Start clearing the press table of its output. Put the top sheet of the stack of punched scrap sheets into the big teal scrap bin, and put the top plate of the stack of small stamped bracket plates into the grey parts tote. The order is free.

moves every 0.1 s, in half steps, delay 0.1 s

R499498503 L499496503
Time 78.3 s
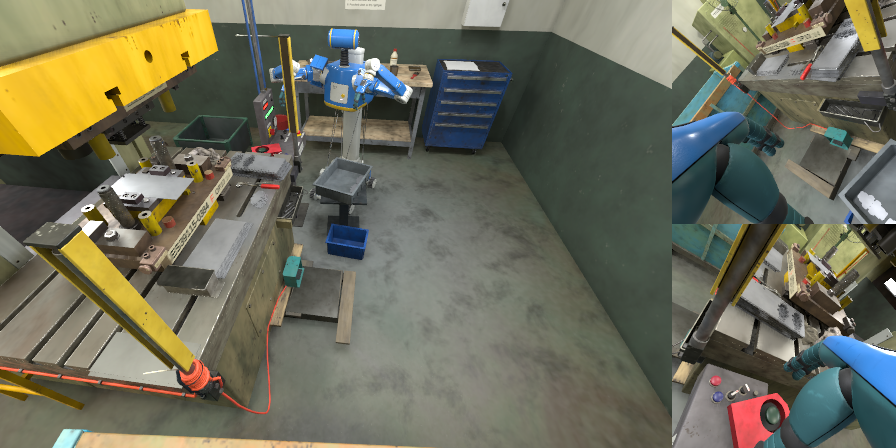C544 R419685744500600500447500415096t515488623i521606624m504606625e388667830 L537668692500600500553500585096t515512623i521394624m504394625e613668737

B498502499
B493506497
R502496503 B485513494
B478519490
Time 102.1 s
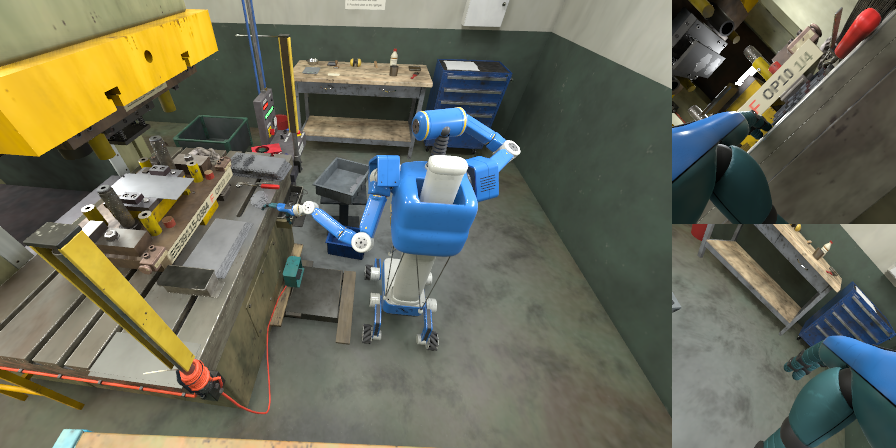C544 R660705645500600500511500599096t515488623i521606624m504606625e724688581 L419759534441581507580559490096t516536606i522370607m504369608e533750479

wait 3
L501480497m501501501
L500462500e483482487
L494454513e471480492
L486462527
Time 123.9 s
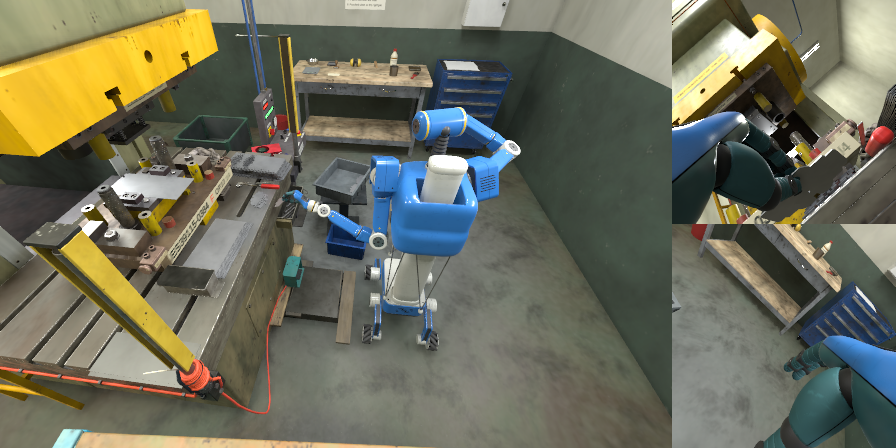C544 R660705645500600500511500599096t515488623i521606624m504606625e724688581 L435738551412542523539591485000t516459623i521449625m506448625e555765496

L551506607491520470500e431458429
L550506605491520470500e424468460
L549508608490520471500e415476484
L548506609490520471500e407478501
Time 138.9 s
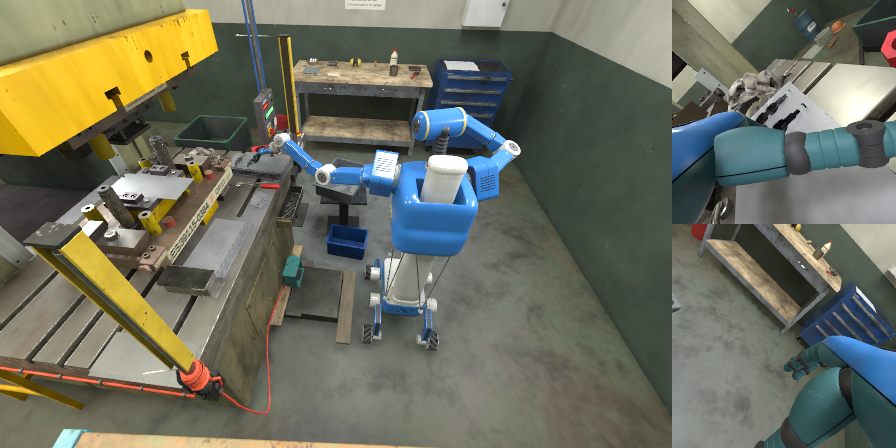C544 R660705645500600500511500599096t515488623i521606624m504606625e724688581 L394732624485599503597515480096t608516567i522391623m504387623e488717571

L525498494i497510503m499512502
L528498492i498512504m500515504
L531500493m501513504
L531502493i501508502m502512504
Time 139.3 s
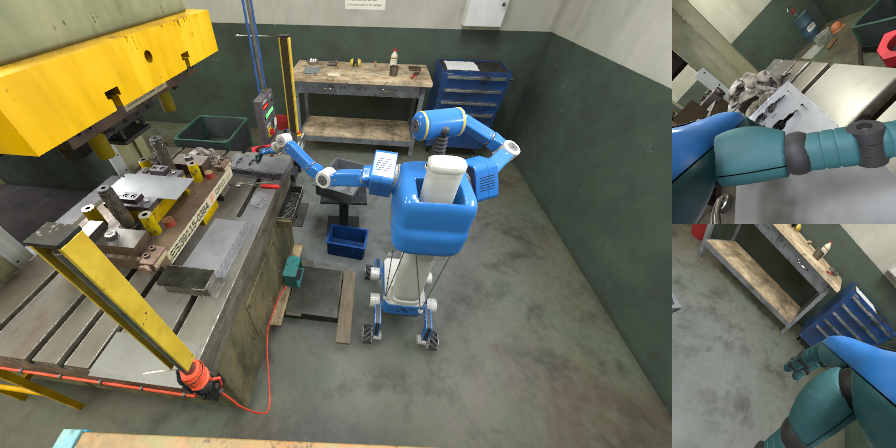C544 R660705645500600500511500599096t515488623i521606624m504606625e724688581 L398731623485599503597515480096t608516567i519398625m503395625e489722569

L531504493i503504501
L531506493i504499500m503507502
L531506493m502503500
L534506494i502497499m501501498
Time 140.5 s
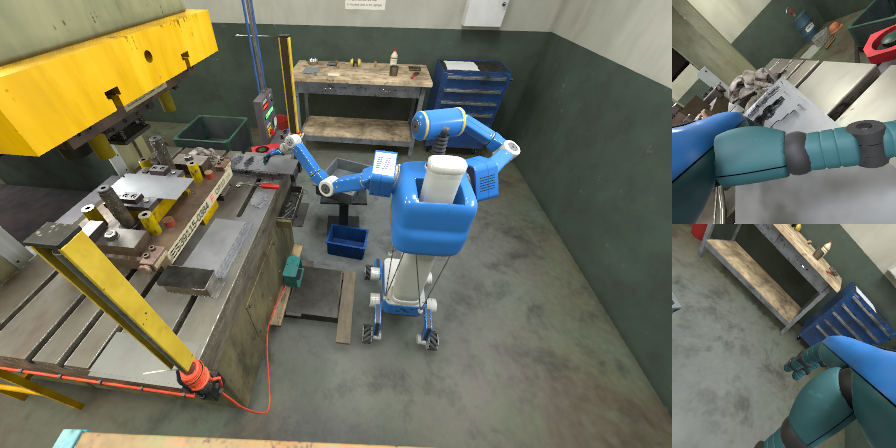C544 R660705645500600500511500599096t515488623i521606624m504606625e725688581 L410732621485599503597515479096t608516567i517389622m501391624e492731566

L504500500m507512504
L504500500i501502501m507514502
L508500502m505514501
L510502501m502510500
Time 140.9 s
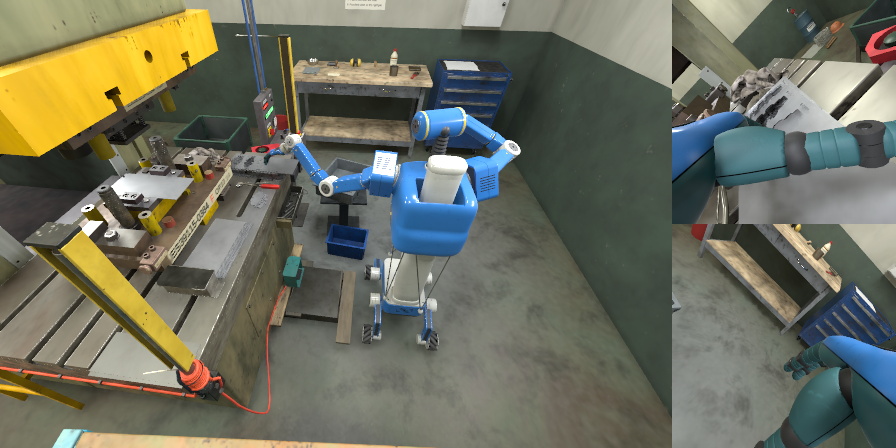C544 R660705645500600500511500599096t515488623i521606624m504606625e724688581 L410731620485599503597515480096t608516567i520394624m506393627e492731566

L514502501m498506499
L517502497m494502498
L521500496m491502497
L520500495m490503498
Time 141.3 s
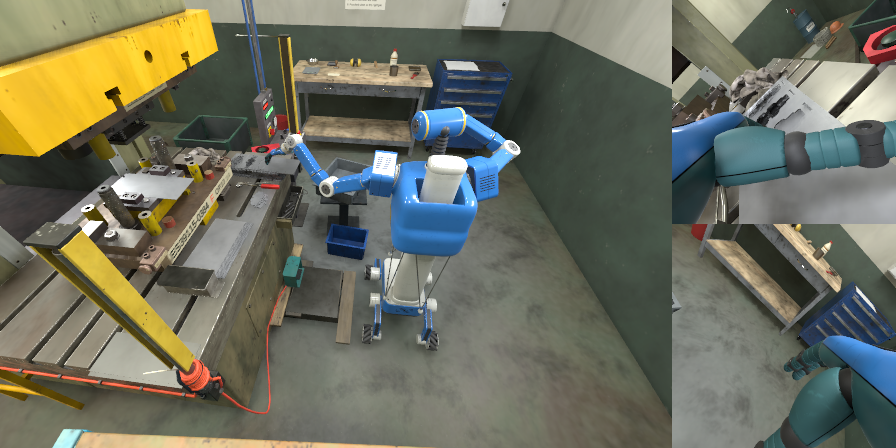C544 R660705645500600500511500599096t515488623i521606624m504606625e724688581 L412731620485599503597515480096t608516566i521394624m505393625e493733566

Li501503501m492504500
L507498496i501506502m498506502
Li501508503m505507505
Lm510507505
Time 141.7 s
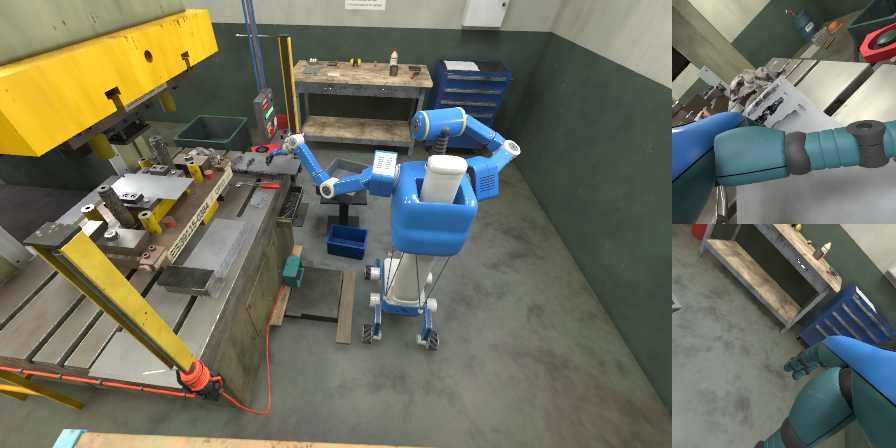C544 R660705645500600500511500599096t515488623i521606624m504606625e724688581 L414731620486599503597515480096t608516566i521395624m497393624e494734566

Li500509503m510507505
Li500505501m510508503
L504508502i499498499m508508500
L501510502i498493497m505503498
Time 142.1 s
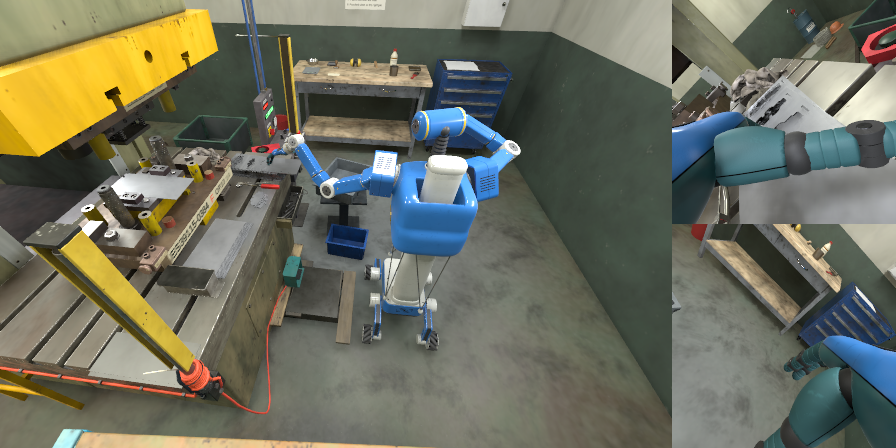C544 R660705645500600500511500599096t515488623i521606624m504606625e724688581 L414731619485599503597515480096t608516566i522400626m508394628e494734566

L498510504i497494498m500498497
L493508504i497498500m494498497
L487506506i499501501m490499497
L480504503i501500500m490501498
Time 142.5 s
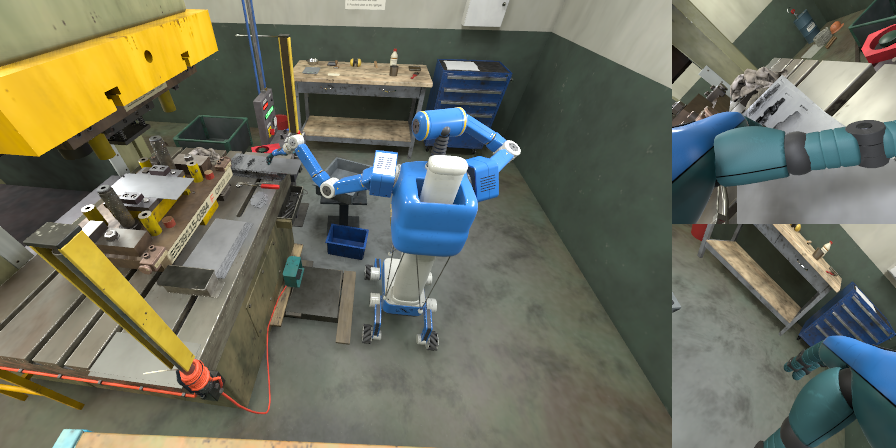C544 R660705645500600500511500599096t515488623i521606624m504606625e724688581 L413732620485599503597515480096t608516566i519394624m506392624e494734566

L478504502i504500500m491504500
L476504503i506500500m500502502
L474500504i505503501m507502503
L479500504i502508502m510504504
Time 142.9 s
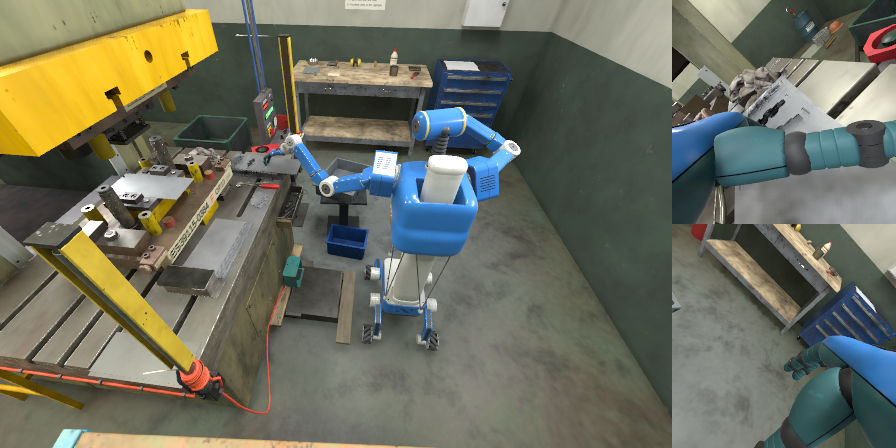C544 R660705645500600500511500599096t515488623i521606624m504606625e724688581 L409732621486599503597515480096t608516567i524395624m498394623e492730567

Li498505501m510506504
Li497500500m510506504
Li496499500m507503503
Li498498500m502501501
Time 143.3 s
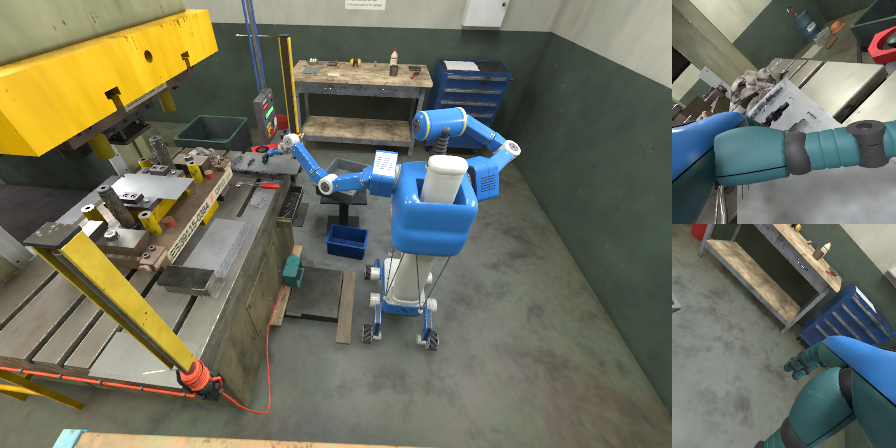C544 R660705645500600500511500599096t515488623i521606624m504606625e724688581 L407731621485599503597515480096t608516566i523400626m508395627e491729567

L501504502t490503515i499506500m493504497
L499486503t463502541i499512500m494511497
L500460500t432494552
L506440499t418483541i500510499m499512500
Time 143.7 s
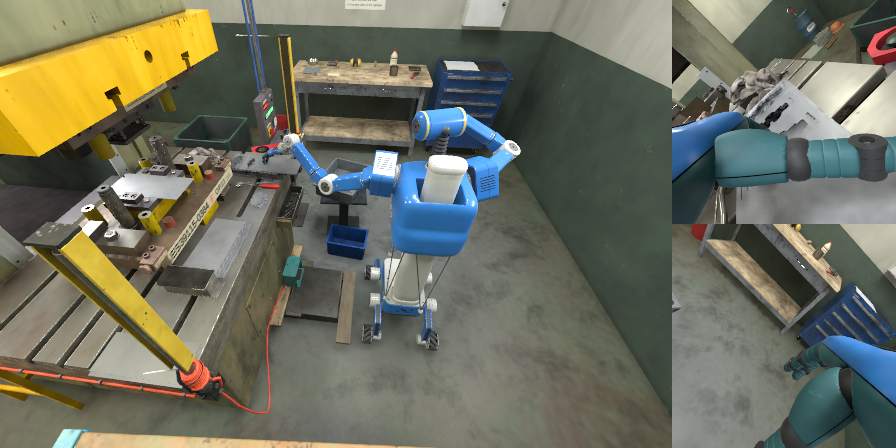C544 R660705645500600500511500599096t515488623i521606624m504606625e724688581 L407730622486599503597514480096t587520594i521408626m505402625e491727568

L518436496501500502500i500510500m499512500
L556454492501498513500t470490505i500512500m499512500
L593472488504496526500i500510500m500512500
L617490485504494530500t498492500i500505500m500510500
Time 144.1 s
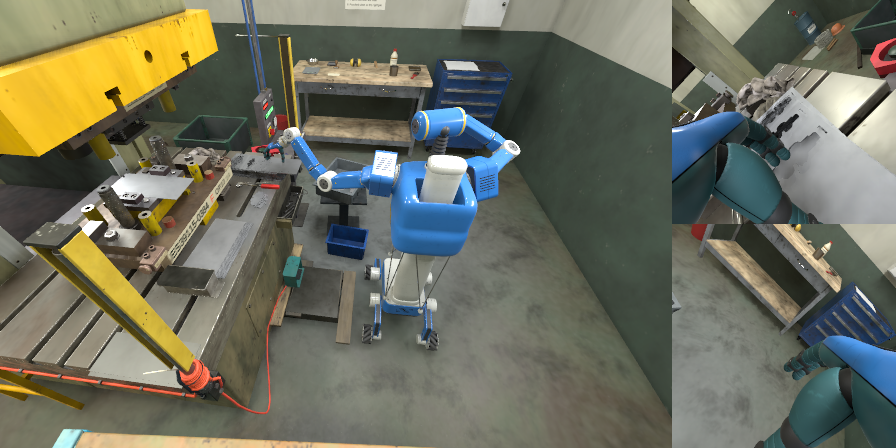C544 R660705645500600500511500599096t515488623i521606624m504606625e725688581 L413720621481598503596519480070t516503624i521420626m504416625e493732567

L626494484505494532500t499488500i500503500m500505500
L628494483505492532500t500488500m500504500
L623496483505492532500t500489500e545566459
L607508487505494532500t500488500e540558450
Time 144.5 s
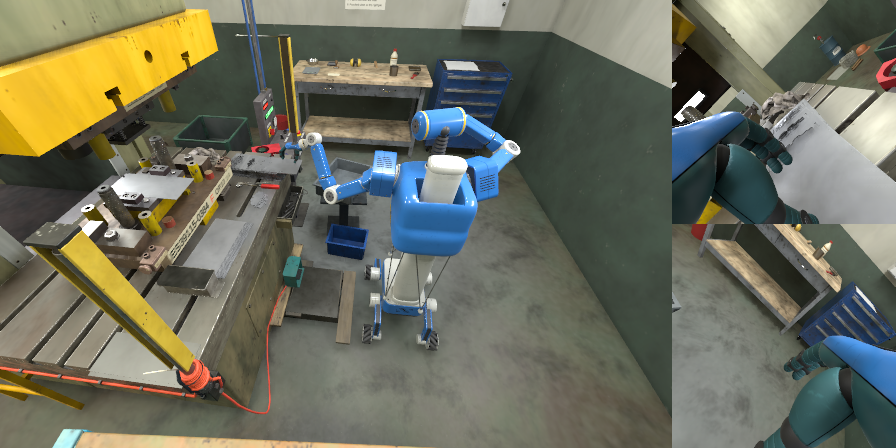C544 R660705645500600500511500599096t515488623i521606624m504606625e724688581 L436719618460591506590541486053t515492624i521425625m504424625e502748559

L583524490505496535500t500493499i500505499m500503499
L556540492504498537500t500497500i501500500m500499500
L538550493505500539500t500494500i500504500m500502500
L527554495506500541500t500498500i500497500m500499500
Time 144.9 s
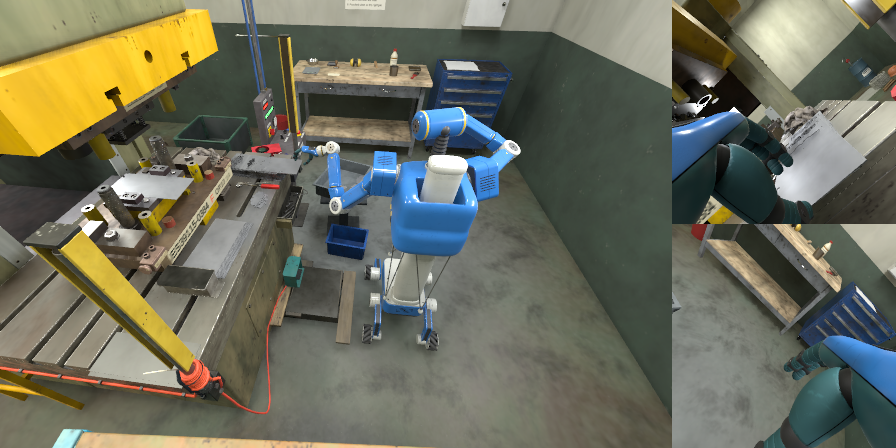C544 R660705645500600500511500599096t515488623i521606624m504606625e724688581 L449723616442581508580559490042t515483624i521427625m504426625e508756550

L523552495506500541500i500498500m500499500
L512536497504500542500t500501500e519516435
L502522499504500542500e504506446
L491508501504502542500
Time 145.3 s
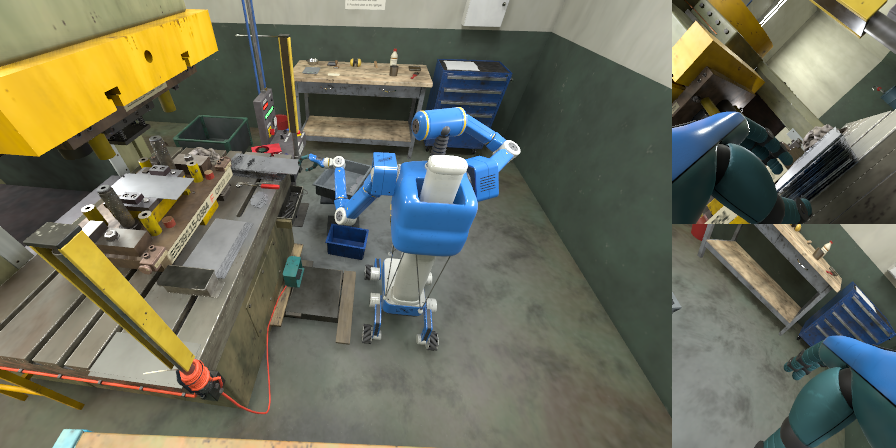C544 R660705645500600500511500599096t515488623i521606624m504606625e724688581 L452732616420559510558581492041t515481624i521425625m504425625e514762533

L486502499506502541500
L484498500506500541500
L484496500505500539500
L488496500502500527500
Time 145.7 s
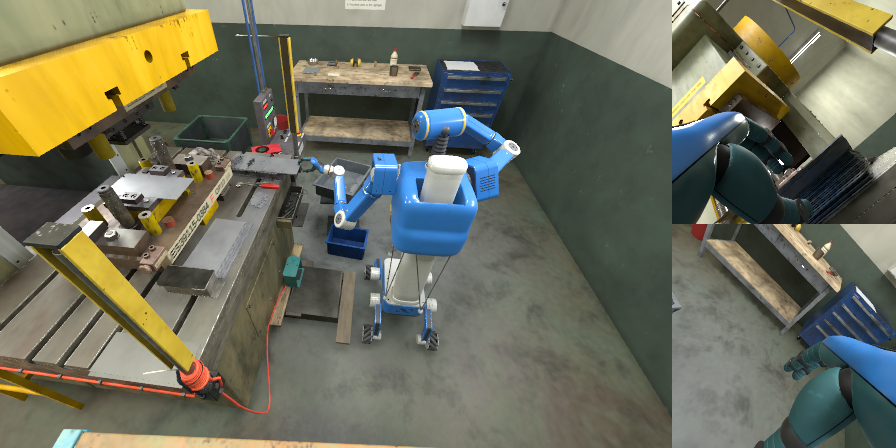C544 R660705645500600500511500599096t515488623i521606624m504606625e724688581 L449732616408538512537593495042t515482624i521425625m504425625e513761529

hold
hold
hold
L496496498t500494500i500506500m500505500
L490496499t500488500i500512500m500511500
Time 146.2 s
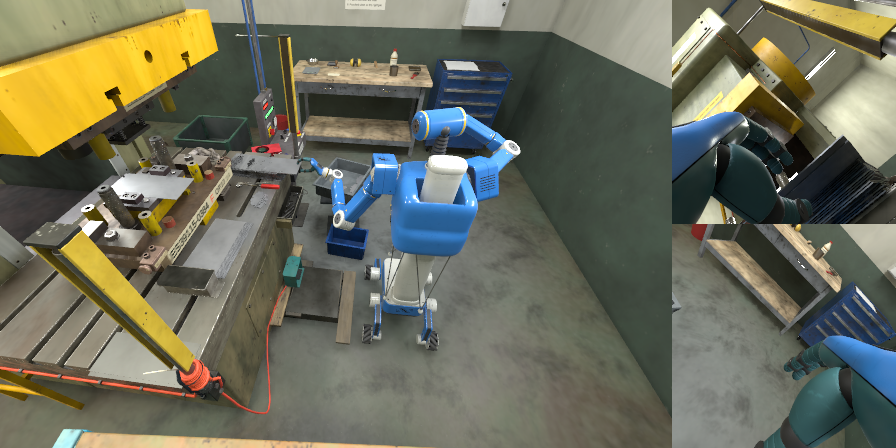C544 R660705645500600500511500599096t515488623i521606624m504606625e724688581 L448732617404526513526596496042t515481624i521425625m504425625e512760528

L487498498501500502500m500511500
L490498499t500492498i500505499m500502499
L495496499t500498500i500502500m500503500
Lt501492498i500506498m500503499
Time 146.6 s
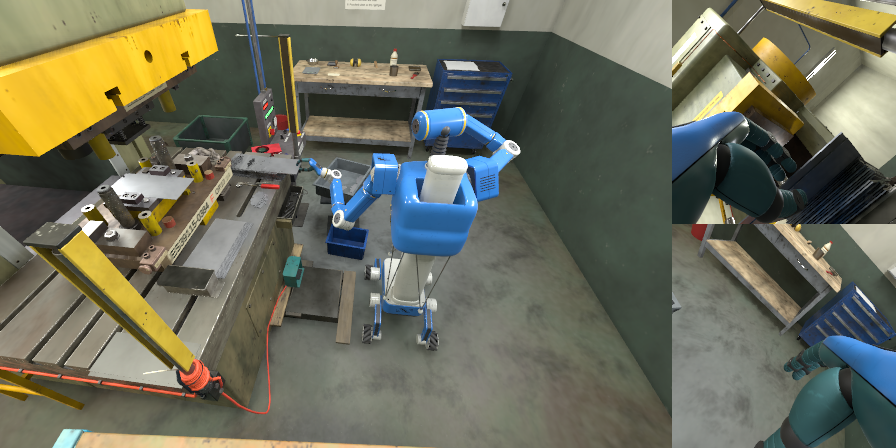C544 R660705645500600500511500599096t515488623i521606624m504606625e724688581 L445732617404526513525597497020t515470624i521436625m504434625e511760528

Lt502482494i499514496m500508498
Lt500498500i500502500m500501500
Lt500493498i500504499m500503500
Lt499510503i500491503m500497502
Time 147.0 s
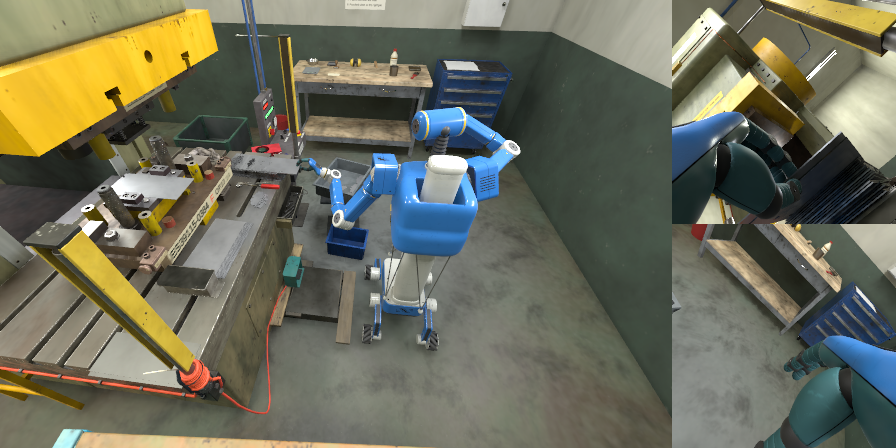C544 R660705645500600500511500599096t515488623i521606624m504606625e724688581 L445732617404526513526597497006t516462622i521443623m504439624e511760528

Li500494502m500503501
Lm500503501
Li500499500m500505500
Lm500505500
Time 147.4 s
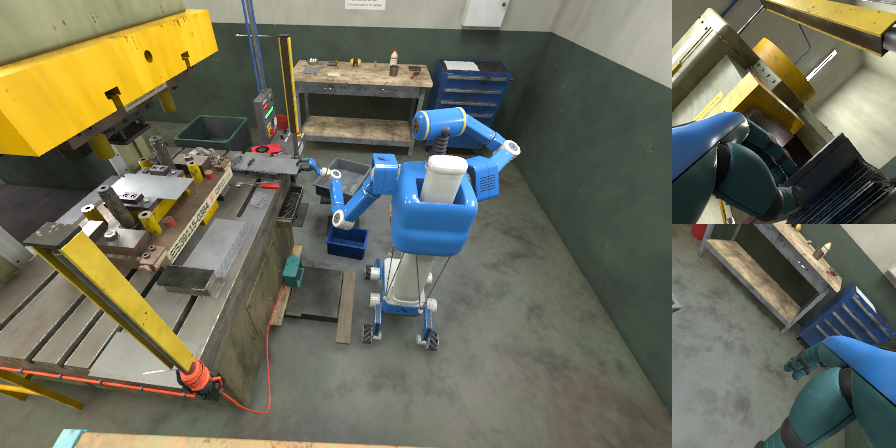C544 R660705645500600500511500599096t515488623i521606624m504606625e724688581 L445732617404526513525597497016t515469624i521437626m504440625e511760528

Lm500505500
Lm500505500
Lm500503500
Lt501487497i500507498m500504498
